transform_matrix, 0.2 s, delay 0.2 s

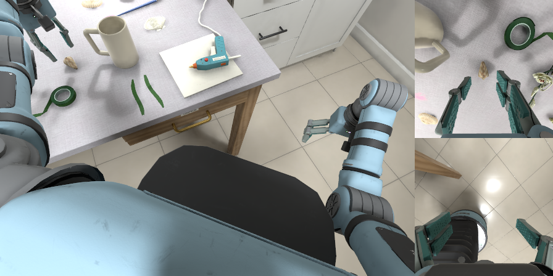R 454 -212 693, 0 0 -100, 0 -100 0, 120. L 402 604 828, 3 10 -99, -93 37 0, 52. Camera 77 22 1296, 40 15 -90, 36 -93 0
right matrix: 1.000 0.000 0.000 0.454 0.000 -1.000 0.000 -0.212 0.000 0.000 -1.000 0.693; gripper: 0.120
left matrix: -0.372 -0.928 0.034 0.402 -0.923 0.374 0.095 0.604 -0.101 0.004 -0.995 0.828; gripper: 0.052

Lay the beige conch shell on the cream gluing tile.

right matrix: 1.000 0.000 0.000 0.454 0.000 -1.000 0.000 -0.211 0.000 0.000 -1.000 0.692
left matrix: -0.368 -0.929 0.035 0.404 -0.925 0.370 0.090 0.604 -0.097 0.001 -0.995 0.813
